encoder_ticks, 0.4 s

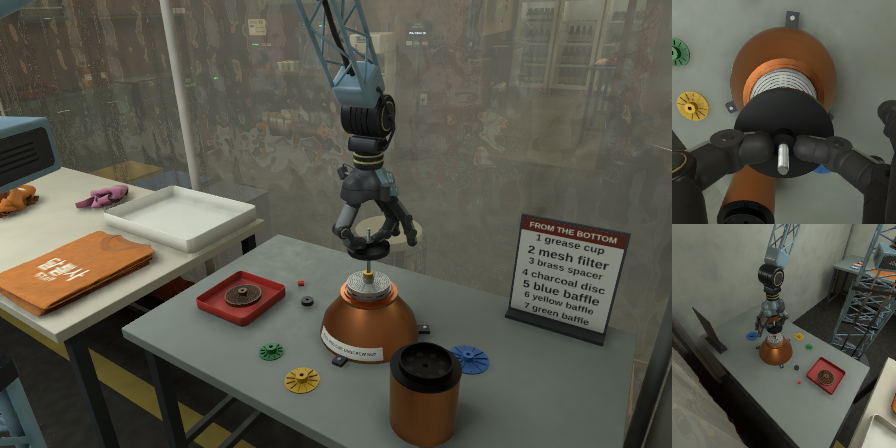R joints 71 61 27 96 -45 34 28, 487 -539 228, 0 0 -100, 69 -72 0, 16, tips 0 -21 157, 30 94 177, 0 18 159, -30 94 176. Torso joints 788. Camera -402 -689 693, 88 22 -42, 22 -97 -3
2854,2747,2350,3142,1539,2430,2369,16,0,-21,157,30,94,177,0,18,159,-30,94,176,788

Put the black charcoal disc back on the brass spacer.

2835,2789,2322,3120,1528,2399,2377,1,0,-14,154,30,94,177,0,4,152,-30,94,176,788
